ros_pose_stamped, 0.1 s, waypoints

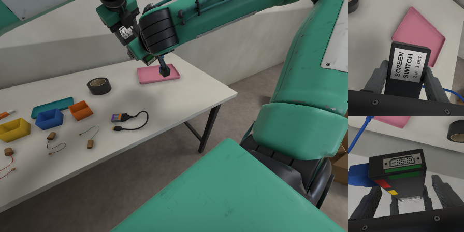R 582 -236 273, 92 -13 -38, -2 93 -38, 84. L 647 -227 294, 50 -31 -81, 3 -93 37, 55. Camera 119 -49 421, 55 -40 -73, -59 -81 0
right_pose: {position: {x: 0.5824, y: -0.2361, z: 0.2728}, orientation: {x: -0.114, y: 0.822, z: -0.155, w: 0.536}}
right_gripper: {position: 0.0839}
left_pose: {position: {x: 0.6473, y: -0.2270, z: 0.2945}, orientation: {x: 0.950, y: 0.063, z: 0.250, w: 0.179}}
left_gripper: {position: 0.0555}

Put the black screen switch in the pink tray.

right_pose: {position: {x: 0.5822, y: -0.2364, z: 0.2729}, orientation: {x: -0.118, y: 0.824, z: -0.156, w: 0.532}}
right_gripper: {position: 0.0439}
left_pose: {position: {x: 0.6474, y: -0.2278, z: 0.2943}, orientation: {x: 0.950, y: 0.062, z: 0.247, w: 0.179}}
left_gripper: {position: 0.0456}
